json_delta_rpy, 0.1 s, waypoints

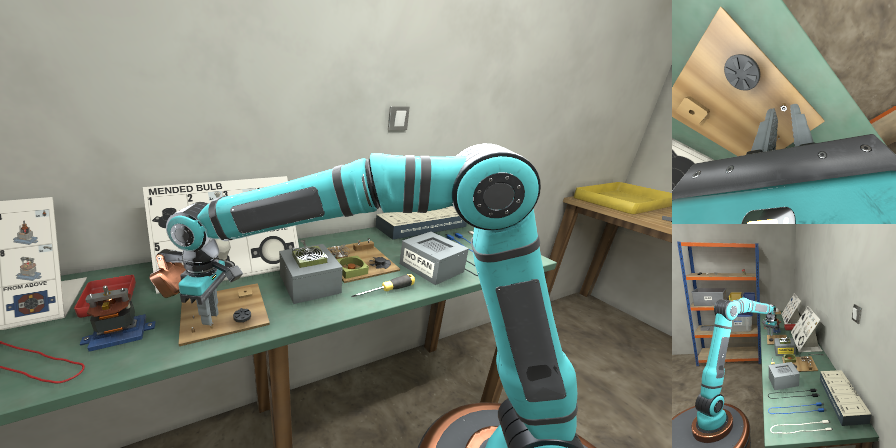R 674 444 44, 1 0 -100, -62 78 0, 20. Camera 63 644 521, 66 -65 -39, -69 -72 2

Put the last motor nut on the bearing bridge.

{"arm": {"position": {"x": 0.2, "y": 0.2, "z": -7.6}, "rotation": {"roll": 0.1, "pitch": 0.3, "yaw": -0.5}}}
